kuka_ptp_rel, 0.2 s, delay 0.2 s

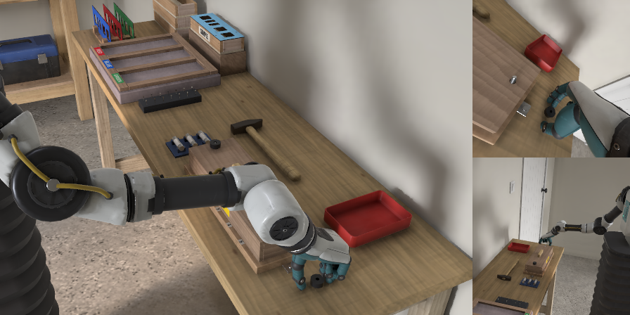R joints 17 31 60 34 -44 -8, 492 -505 815, 0 0 -100, 99 -16 0, 39, tips 15 19 124, 23 74 125, 7 71 125, -10 40 62, -22 40 55. Torso joints 462. Base. Camera -19 -952 1504, 50 67 -55, 81 -59 1

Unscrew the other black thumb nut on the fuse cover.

PTP_REL {A1 -2.71, A2 1.57, A3 7.18, A4 -2.49, A5 -3.52, A6 6.94}
GRIP(22.0)
SET_thumb({thumb_x 0.6, thumb_y 7.7, thumb_z -0.9})
SET_index({index_x 0.1, index_y -5.1, index_z -1.0})
SET_middle({middle_x 0.0, middle_y -3.8, middle_z -1.6})
SET_little({little_x 0.4, little_y 0.9, little_z 0.1})
